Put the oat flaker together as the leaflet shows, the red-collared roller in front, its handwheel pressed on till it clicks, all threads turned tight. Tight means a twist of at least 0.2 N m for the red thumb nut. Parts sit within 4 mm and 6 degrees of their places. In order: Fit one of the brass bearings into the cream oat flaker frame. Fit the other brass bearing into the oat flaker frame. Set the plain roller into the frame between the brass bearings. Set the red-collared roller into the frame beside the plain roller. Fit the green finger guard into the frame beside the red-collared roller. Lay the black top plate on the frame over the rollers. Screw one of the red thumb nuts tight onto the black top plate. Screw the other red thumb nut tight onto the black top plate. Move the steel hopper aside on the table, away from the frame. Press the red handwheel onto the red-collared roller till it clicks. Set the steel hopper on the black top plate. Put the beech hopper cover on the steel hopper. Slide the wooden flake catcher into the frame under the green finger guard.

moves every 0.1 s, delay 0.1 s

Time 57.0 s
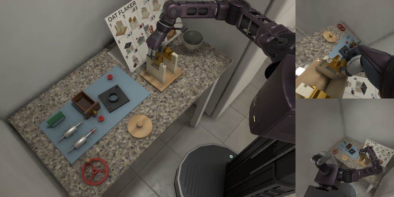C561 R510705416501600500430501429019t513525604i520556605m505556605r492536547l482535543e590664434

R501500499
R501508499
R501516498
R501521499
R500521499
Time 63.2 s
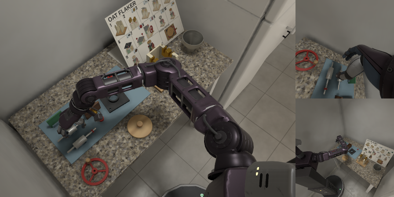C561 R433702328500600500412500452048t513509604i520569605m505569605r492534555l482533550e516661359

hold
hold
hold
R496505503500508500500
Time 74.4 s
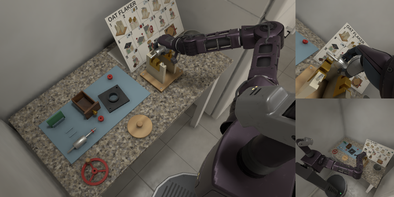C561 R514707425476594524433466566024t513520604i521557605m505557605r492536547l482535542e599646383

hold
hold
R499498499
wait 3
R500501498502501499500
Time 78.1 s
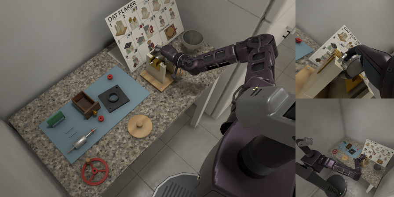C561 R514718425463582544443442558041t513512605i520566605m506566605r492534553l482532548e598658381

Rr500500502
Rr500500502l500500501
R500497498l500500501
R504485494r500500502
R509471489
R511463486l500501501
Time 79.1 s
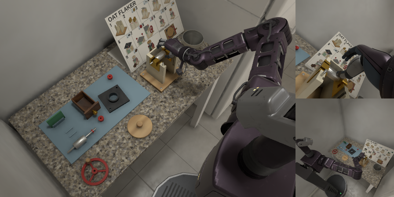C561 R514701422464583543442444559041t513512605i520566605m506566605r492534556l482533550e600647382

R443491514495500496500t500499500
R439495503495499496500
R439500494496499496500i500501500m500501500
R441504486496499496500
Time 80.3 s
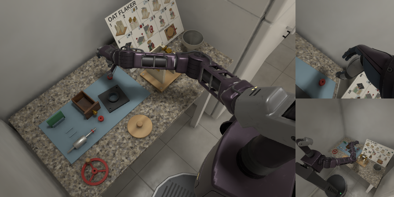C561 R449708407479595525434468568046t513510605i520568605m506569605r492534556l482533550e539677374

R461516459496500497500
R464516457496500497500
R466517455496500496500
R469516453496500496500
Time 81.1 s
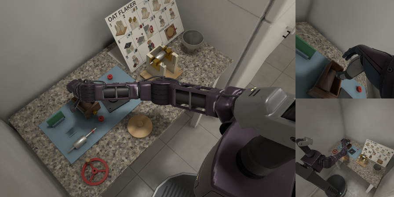C561 R420723370490599512431484570047t513510605i520569605m506569605r492534556l482533550e508677346

R489515445496499497500e481495468
R496514444496500496500e487495474
R504512444496500496500e493498484
R515509446495500496500e501503498
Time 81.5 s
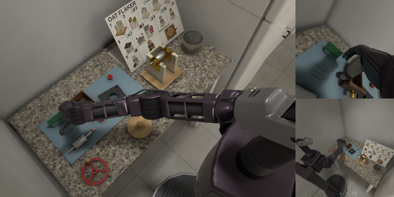C561 R416729348495600506430493571047t513510605i520569605m506569605r492534556l482533550e502676336

R523507450495500496500e506503508
R521503468e504501510
R514501484498500498500e503499508
R506500494
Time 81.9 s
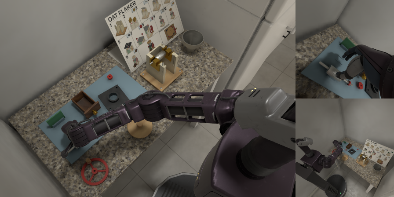C561 R424732331499600501430499571047t513510605i520569605m506569605r492534556l482533550e504677339

hold
hold
hold
hold
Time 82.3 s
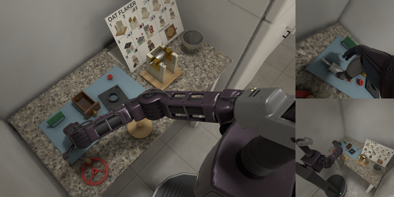C561 R424732330500600500429500571047t513510605i520569605m506569605r492534556l482533550e504677339

R501500499
R502500499
hold
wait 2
R501511499
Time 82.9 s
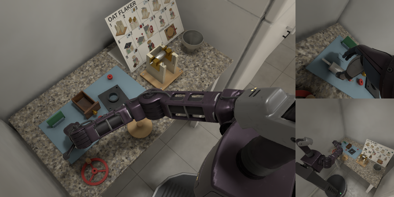C561 R425732330500600500429500571047t513510605i520569605m506569605r492534556l482533550e504677339

R501522499e499504492
R501527499e498503490
R500523499
R500517499
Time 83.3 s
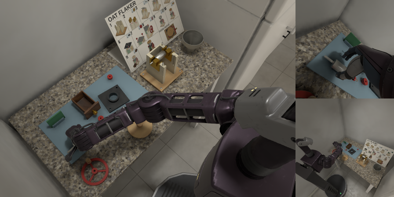C561 R425741330500600500429500571047t513510605i520569605m506569605r492534556l482533550e504679335

R500510499
hold
hold
R501499499
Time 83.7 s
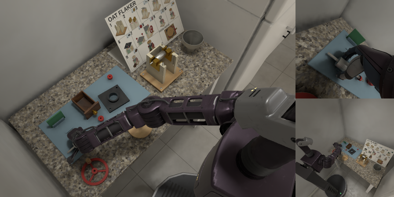C561 R425744330500600500429500571047t513510605i520569605m506569605r492534556l482533550e504679333

Rt500505500i500495500m500495500
hold
Rt500505500i500495500m500495500
Rt500504500i500495500m500495500
Rt500504500i500495500m500495500
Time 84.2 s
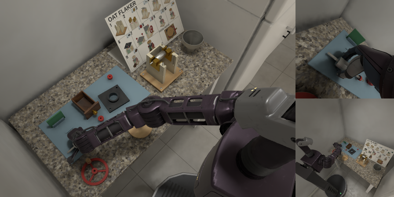C561 R425744330500600500429500571037t513515605i520564605m506564605r492534556l482533550e504680333

Rt500504500i500495500m500495500
Rt500505500i500495500m500495500
Rt500505500i500494500m500495500
Rt500502500i500499500m499500500
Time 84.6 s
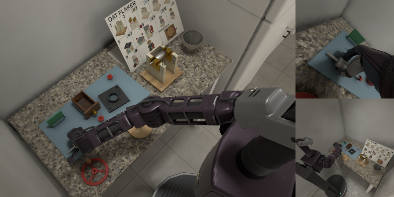C561 R425744330500600500429500571027t513519605i520559606m506559606r492534556l482533550e504679333

Rt501510497i499495498m499495498r500500499l500500499
Rt502520494i498490497m499490496r500500497l500500498
Rt502527490i498485495m500486494
Rl501500498
Rr500500498l501501498
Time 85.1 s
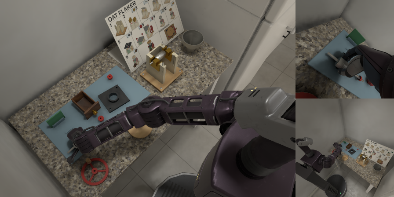C561 R425745330500600500429500571024t513521604i520558605m506558605r492534553l482533548e504680333

Rr500500498
Rr500500498l500500498
hold
R501496499r500500498l500500498
R501490499
R500480500
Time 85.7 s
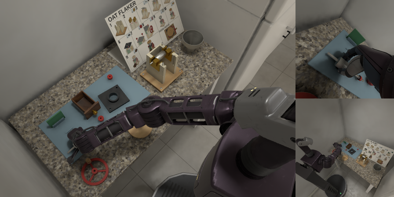C561 R425744330500600500429500571024t513521604i520557605m506558605r492534550l482534545e504679334

R500469499r500501498l500501498
R501468499
R501477499
R501489499
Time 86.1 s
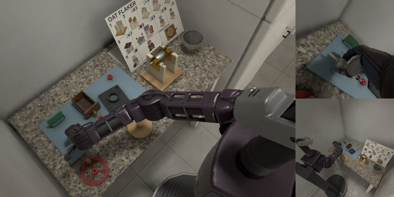C561 R425733330500600500429500571024t513521604i520557605m506558605r492535548l482535543e504676340

R500495499r499501499
hold
hold
hold
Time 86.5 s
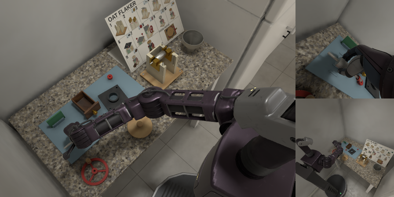C561 R425732330500600500429500571024t513521604i520557605m506558605r491536547l482535543e504676340

R494488515501499501500
R489477532502498502500e498484515
R493473543503498502500e503482525
R501475546503498502500e509486531
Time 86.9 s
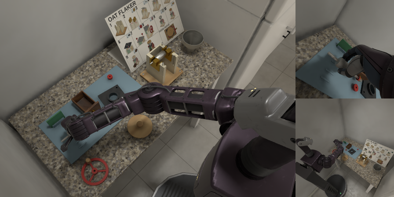C561 R422725341498600502428497569024t512521604i520557605m506558605r491536547l482535543e504671345

R508477547502498502500e515491534
R512479547502498502500e519491535
R516482546503498502500e522492534
R518487545503498502500e524493532
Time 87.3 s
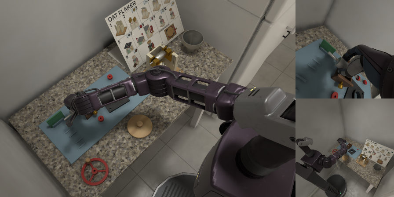C561 R426717361495600505426493567024t512521604i520557605m506558605r491536547l482535543e512667360

R519496543502498502500e525497528
R519504539502498502500e522502522
R512505523e514502512
Re505500504
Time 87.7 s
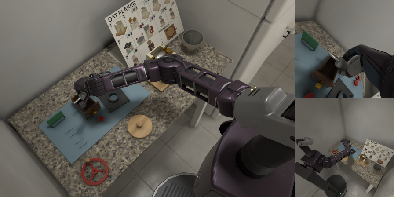C561 R433718377492599507425489565024t512521604i520557605m506558605r491536547l482535543e521667369

hold
R500498497
hold
hold
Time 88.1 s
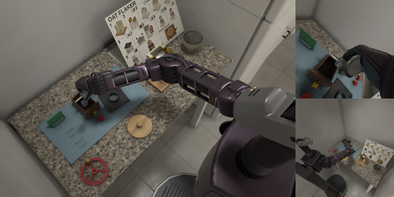C561 R433718376492599507425489565024t512521604i520557605m506558605r491536547l482535543e521667369

Rt504526491 B500499495
B499495482
B498490464
B497485447
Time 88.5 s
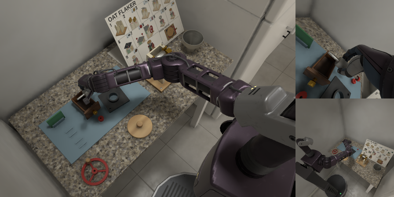C561 R439718383493599508428489568024t514521604i520557605m506557605r491536547l482535543e527667372

B497483438
B497483437
B498485446
B498489459
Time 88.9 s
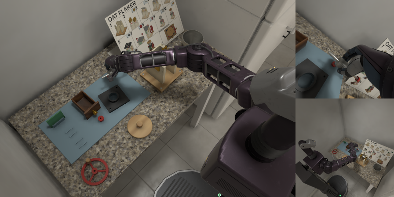C561 R466718409494599509441489580024t514521605i520557605m506557605r491536547l482535543e550667382

B499494478
hold
Rt501526490i499486496
hold
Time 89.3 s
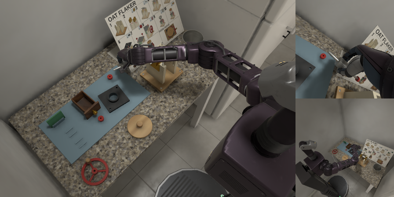C561 R472718413495599509444489582024t514521604i520557605m506557605r491536547l482535543e555667383

hold
hold
hold
hold
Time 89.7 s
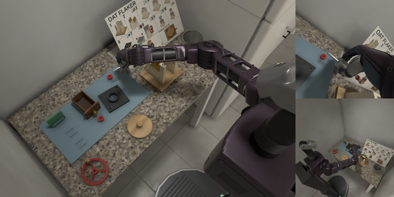C561 R472718413495599509444489582024t513521604i521557605m506558605r491536547l482535543e555667383

hold
R505476499503498501500
R513454500505496502500
R527448501506496503500
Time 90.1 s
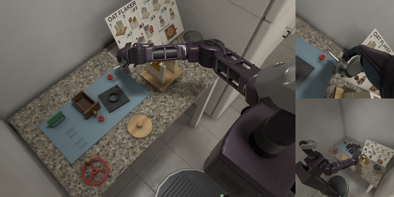C561 R474710414493599512442486580024t513521604i521557605m506558605r491536547l482535543e560664386

R539458502506496503500
R549471503506495503500e556487516
R555483504506495503500e562491511
R558495505506496503500t504526490i497487496e564494505
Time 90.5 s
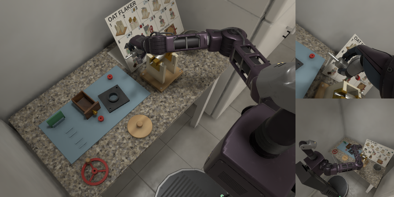C561 R493697415487597520438476575024t513521604i521557605m506557605r491536547l482535543e581659392

R558505505506496502500e564496499
R556516504506495502500e562499493
R549522503506495502500e552500490
R532519501504497502500e533500492
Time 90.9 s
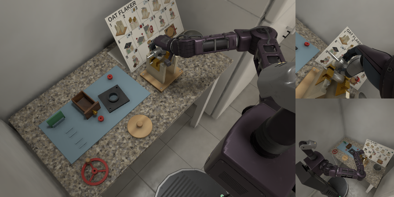C561 R515703418482594528434467568024t514521604i520557605m506557605r491536547l482535543e606659390

R514512499
R502505498501499500500
Rt501527490m499488495
hold
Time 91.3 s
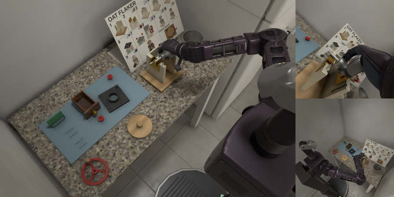C561 R518707418481594529433465566024t515521604i520557605m506557605r491536547l482535543e609659388

hold
R500500500502502498500
R499501500504503496500
R498503500506503494500
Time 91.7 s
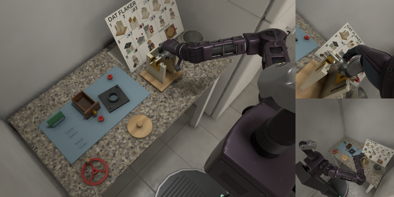C561 R519707419484593532434466567024t514521604i520557605m506557605r491536547l482535543e608660389

R498502499506503495500t500527490
hold
R500499498501501499500
R501498499
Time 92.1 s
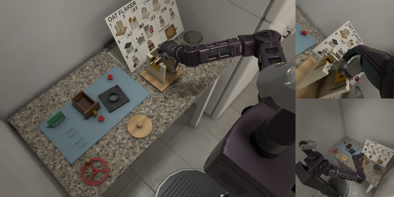C561 R518708419489592537434465567024t513521604i520557605m506557605r491536547l482535543e605661389

hold
hold
R499499498499498501500
R499500498497497503500
R500502499
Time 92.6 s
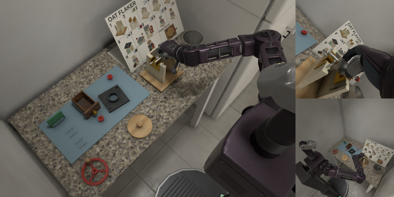C561 R518708419488593536434466567024t513521604i520557605m506557605r491536547l482535543e606661389

R501504499499499501500
R500505498
R500505498
hold
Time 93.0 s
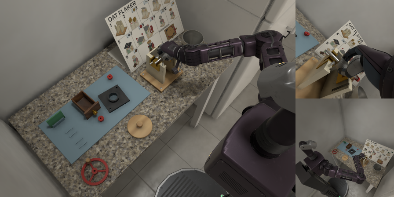C561 R518711419486593534433466566024t513521604i520557605m506557605r491536547l482535543e606662389

hold
hold
hold
hold
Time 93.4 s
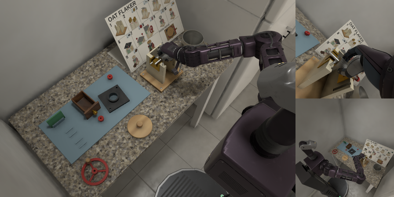C561 R518711419486593534433466566024t513521604i520557605m506557605r491536547l482535543e606662388

R499498498
hold
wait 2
R500502498505501504500
R501506497510502509500
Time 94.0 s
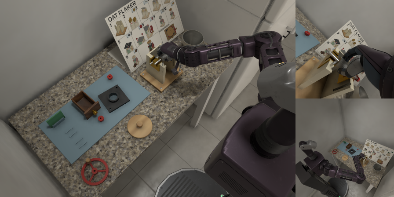C561 R518711419485593534434465566024t513521604i520557605m506557605r491536547l482535543e606663388

R501508496513501512500
R502506497514500513500
R501507498514500514500
R501507498514500514500
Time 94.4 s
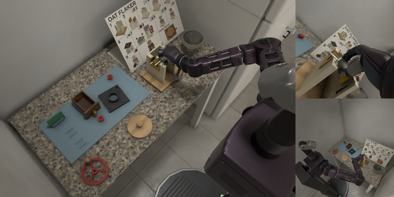C561 R518714419471581550442443559024t513521604i520557605m506557605r491536547l482535543e609670385

R501507498514500514500e499517492
R500506497513500513500
R500505497510500509500
R499505498506500505500t501527490i499488497
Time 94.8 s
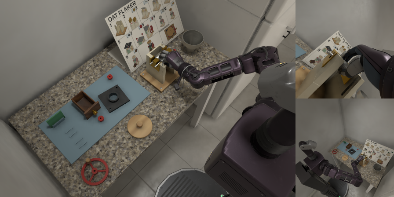C561 R518717419457564564455424547024t512521604i520557605m506557605r491536547l482535543e608677381

hold
hold
R499499499
hold
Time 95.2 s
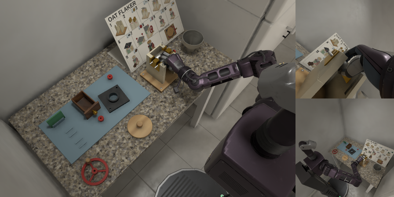C561 R518718419456561566457421544024t512521604i520557605m506557605r491536547l482535543e608678381

hold
R499500499500500500500t501521494i499491498m499491497
Rt500507498i500497499m500497499
Rt500499500i500501500m500501500
Rt500497500i500503500m500503500
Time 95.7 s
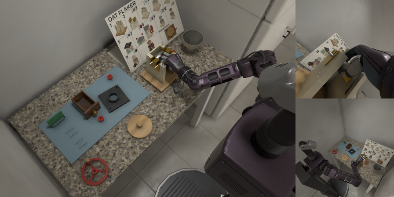C561 R518718419455561566457421544025t512519604i520557605m506557605r491536547l482535543e608678381

Rt500496500i500505500m500505500
Rt500493500i500509500m500508500r500500503l500500502
Rt500495500i500506500m500506500r500499503l500499503
Rt500498500r500498506l501498505
